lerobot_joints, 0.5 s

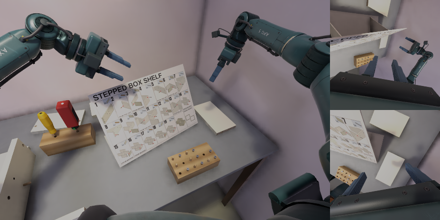R joints 93 51 -90 43 -75 85 -48, 590 -466 246, 17 24 -96, 65 -75 -8, 110. L joints 87 14 -73 60 -62 67 42, 572 -74 343, -2 -79 -62, 2 -62 79, 40. Torso joints 404. Base. Head -22 42. Camera 107 -31 579, 69 -28 -67, -37 -93 0
{"right_j1.pos": 92.8, "right_j2.pos": 50.8, "right_j3.pos": -89.9, "right_j4.pos": 43.2, "right_j5.pos": -75.1, "right_j6.pos": 85.1, "right_j7.pos": -48.3, "right_grip.pos": 100, "left_j1.pos": 87.3, "left_j2.pos": 13.6, "left_j3.pos": -73.4, "left_j4.pos": 60.0, "left_j5.pos": -61.8, "left_j6.pos": 66.9, "left_j7.pos": 41.7, "left_grip.pos": 36, "t1.pos": 404.1, "forward.pos": 0.0, "left.pos": 0.0, "turn_left.pos": 0.0, "pan.pos": -21.9, "tilt.pos": 42.0}

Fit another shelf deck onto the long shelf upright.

{"right_j1.pos": 90.0, "right_j2.pos": 51.0, "right_j3.pos": -102.0, "right_j4.pos": 54.6, "right_j5.pos": -87.7, "right_j6.pos": 83.7, "right_j7.pos": -55.4, "right_grip.pos": 100, "left_j1.pos": 87.2, "left_j2.pos": 13.6, "left_j3.pos": -73.5, "left_j4.pos": 60.1, "left_j5.pos": -61.9, "left_j6.pos": 66.8, "left_j7.pos": 41.7, "left_grip.pos": 36, "t1.pos": 405.2, "forward.pos": -0.1, "left.pos": 0.2, "turn_left.pos": 0.0, "pan.pos": -21.9, "tilt.pos": 42.0}
